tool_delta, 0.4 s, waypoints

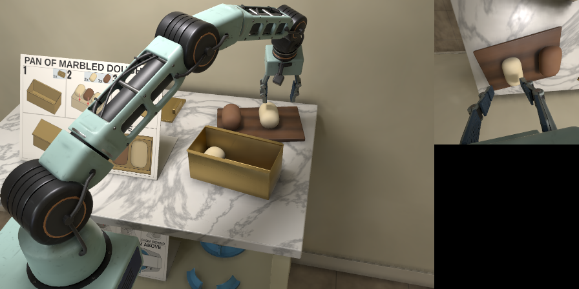R 159 693 1072, 1 94 33, -100 1 1, 70. Base. Camera 1684, -2 63 78, 100 3 0

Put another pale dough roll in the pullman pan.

R497523499500503500500 B500500500
